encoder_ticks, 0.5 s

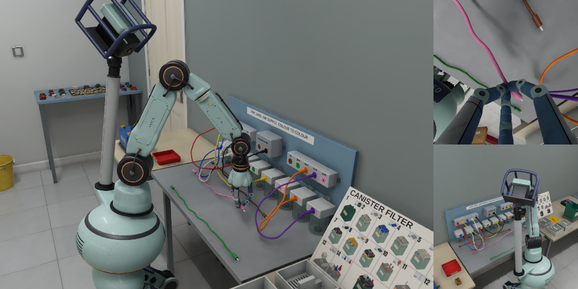R joints 30 10 124 8 38 45, 310 -188 116, -1 1 -100, 16 -99 -1, 0, tips 0 -1 146, 9 6 144, -7 4 148. Torso joints 215. Base. Camera -397 -1257 871, 46 81 -37, 87 -49 0
2391,2165,3458,2143,2480,2556,0,0,-1,146,9,6,144,-7,4,148,215,0,0,2048

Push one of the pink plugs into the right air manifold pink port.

2520,2120,3362,2115,2633,2213,63,0,38,108,-31,-18,97,39,-23,86,215,0,0,2048
